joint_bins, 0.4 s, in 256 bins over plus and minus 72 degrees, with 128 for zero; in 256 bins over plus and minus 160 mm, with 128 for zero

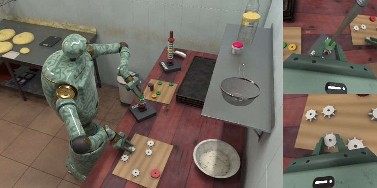R joints 74 61 -123 125 14 -75 -48, 419 -282 827, 71 -3 -70, -5 -100 0, 37. L joints 79 44 -92 131 54 -76 -93, 458 72 982, 59 -38 -71, -53 -85 1, 34. Torso joints 346. Base. Camera 614 -1205 2120, -9 75 -66, 100 8 -4

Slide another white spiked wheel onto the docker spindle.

128 128 128 128 128 128 128 78 128 128 128 128 127 128 128 108 128 128 128 128
